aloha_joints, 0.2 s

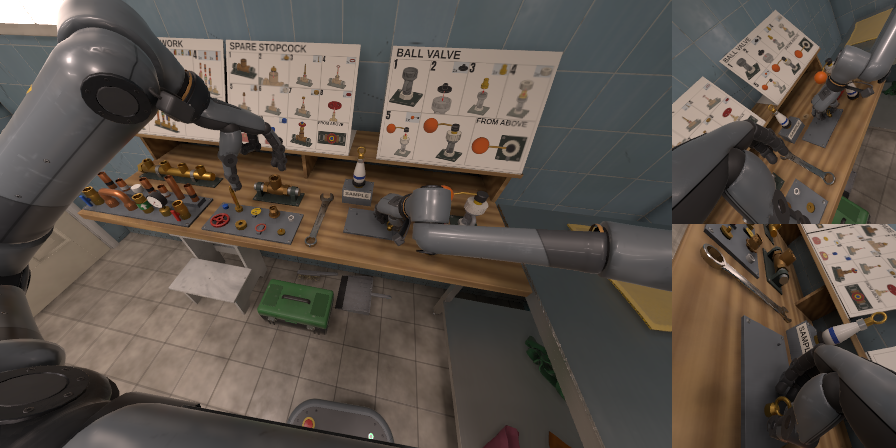R joints 74 62 -92 114 33 -43 46, 609 -87 32, 28 -20 -94, 70 71 6, 27, tips 17 25 124, 25 68 124, 6 69 124, -13 40 67. L joints 34 72 2 135 90 -91 27, 463 201 281, -1 0 -100, -83 56 0, 75, tips 17 -1 123, 28 -92 125, 6 -92 125, -13 -40 67. Torso joints 641. Camera 129 11 517, 68 9 -73, 13 -99 0
[0.597, 1.265, 0.042, 2.362, 1.568, -1.585, 0.468, 0.78, 0.017, -0.001, 0.123, 0.028, -0.092, 0.125, 0.006, -0.092, 0.125, -0.013, -0.040, 0.067, 1.286, 1.089, -1.600, 1.990, 0.576, -0.750, 0.795, 0.28, 0.017, 0.025, 0.124, 0.025, 0.068, 0.124, 0.006, 0.069, 0.124, -0.013, 0.040, 0.067, 0.641]

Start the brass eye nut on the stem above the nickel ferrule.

[0.597, 1.265, 0.042, 2.362, 1.568, -1.585, 0.468, 0.78, 0.017, -0.001, 0.123, 0.028, -0.093, 0.125, 0.006, -0.093, 0.125, -0.013, -0.040, 0.067, 1.287, 1.086, -1.600, 1.986, 0.578, -0.749, 0.794, 0.23, 0.017, 0.029, 0.124, 0.025, 0.066, 0.124, 0.006, 0.065, 0.124, -0.013, 0.041, 0.066, 0.641]
